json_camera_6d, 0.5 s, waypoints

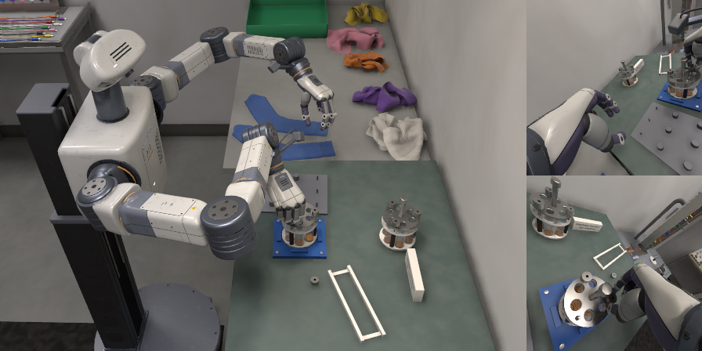R 72 109 1346, 4 76 65, 56 52 -65, 6, tips 14 32 124, 16 62 125, 7 44 72, -10 41 63, -21 40 57. L 152 -149 1534, 2 92 39, -79 -22 58, 38, tips 15 -21 124, 24 -73 126, 6 -73 125, -10 -40 66, -21 -39 59. Camera 1069, -4 -76 -65
{"right": {"position": [0.072, 0.109, 1.346], "rotation": [0.829, -0.387, 0.404, 0.558, 0.520, -0.647], "gripper": 0.006, "thumb": [0.014, 0.032, 0.124], "index": [0.016, 0.062, 0.125], "middle": [0.007, 0.044, 0.072], "ring": [-0.010, 0.041, 0.063], "little": [-0.021, 0.040, 0.057]}, "left": {"position": [0.152, -0.149, 1.534], "rotation": [-0.616, 0.318, -0.721, -0.788, -0.221, 0.575], "gripper": 0.038, "thumb": [0.015, -0.021, 0.124], "index": [0.024, -0.073, 0.126], "middle": [0.006, -0.073, 0.125], "ring": [-0.010, -0.040, 0.066], "little": [-0.021, -0.039, 0.059]}}

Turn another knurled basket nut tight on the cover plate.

{"right": {"position": [0.072, 0.108, 1.345], "rotation": [0.829, -0.387, 0.403, 0.557, 0.520, -0.647], "gripper": 0.010, "thumb": [0.004, 0.030, 0.124], "index": [0.026, 0.064, 0.125], "middle": [0.007, 0.044, 0.072], "ring": [-0.010, 0.041, 0.063], "little": [-0.022, 0.040, 0.056]}, "left": {"position": [0.152, -0.150, 1.533], "rotation": [-0.616, 0.318, -0.721, -0.788, -0.220, 0.575], "gripper": 0.038, "thumb": [0.015, -0.020, 0.124], "index": [0.024, -0.074, 0.126], "middle": [0.007, -0.074, 0.125], "ring": [-0.011, -0.041, 0.064], "little": [-0.021, -0.039, 0.059]}}
